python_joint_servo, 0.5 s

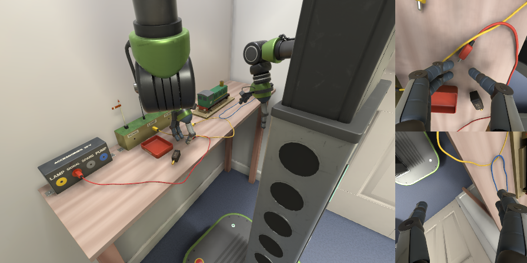R joints 4 -44 123 3 -100 18, 178 -243 84, 28 -17 -94, 89 -32 32, 126, tips 0 -75 146, 12 74 147, -12 74 147. L joints -33 0 80 23 -112 40, 319 20 22, 0 3 -100, -100 -7 -1, 27, tips 0 23 145, 12 -21 146, -12 -22 146. Torso joints 816. Base. Camera -183 396 464, 62 -56 -55, -69 -72 -5
right.servo_j([0.066, -0.762, 2.139, 0.052, -1.747, 0.309])
right.gripper.move(0.126)
right.move_thumb(0.000, -0.075, 0.146)
right.move_index(0.012, 0.074, 0.147)
right.move_middle(-0.012, 0.074, 0.147)
left.servo_j([-0.583, 0.001, 1.394, 0.409, -1.961, 0.705])
left.gripper.move(0.027)
left.move_thumb(0.000, 0.023, 0.145)
left.move_index(0.012, -0.021, 0.146)
left.move_middle(-0.012, -0.022, 0.146)
torso.move(0.816)
base.move(0.000, 0.000, 0.000)

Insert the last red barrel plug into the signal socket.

left.servo_j([-0.682, 0.078, 1.290, 0.393, -1.949, 0.676])
left.gripper.move(0.028)
left.move_thumb(0.000, 0.023, 0.146)
left.move_index(0.012, -0.022, 0.146)
